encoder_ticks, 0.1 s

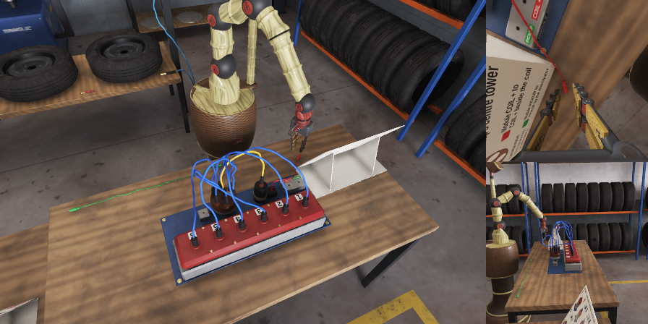R joints -19 -2 55 89 9 39 -102, 481 181 93, -4 9 -100, -92 -40 0, 27. Torso joints 219. Base. Camera 1192 -509 1059, -58 32 -75, 46 89 1
1835,2025,2669,3063,2149,2490,892,27,219,0,0,2048

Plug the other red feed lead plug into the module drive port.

1836,2080,2687,3018,2203,2486,726,27,219,0,0,2048
